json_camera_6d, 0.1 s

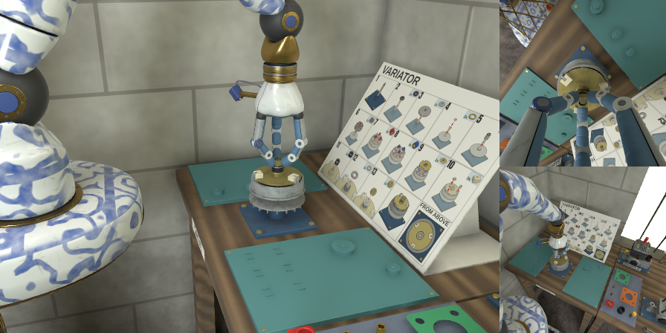R 53 -16 875, 0 92 39, 85 -21 48, 14, tips 0 -14 147, 13 8 146, -13 7 146. Base. Camera 1265, 0 -92 -40
{"arm": {"position": [0.053, -0.016, 0.875], "rotation": [-0.522, -0.337, 0.783, 0.853, -0.205, 0.481], "gripper": 0.014, "thumb": [0.000, -0.014, 0.147], "index": [0.013, 0.008, 0.146], "middle": [-0.013, 0.007, 0.146]}, "base": [0.000, 0.000, 0.000]}

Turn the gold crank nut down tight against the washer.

{"arm": {"position": [0.053, -0.016, 0.875], "rotation": [-0.087, -0.394, 0.915, 0.996, -0.032, 0.081], "gripper": 0.000, "thumb": [0.000, -0.002, 0.140], "index": [-0.002, -0.001, 0.137], "middle": [0.000, -0.001, 0.138]}, "base": [0.000, 0.000, 0.000]}
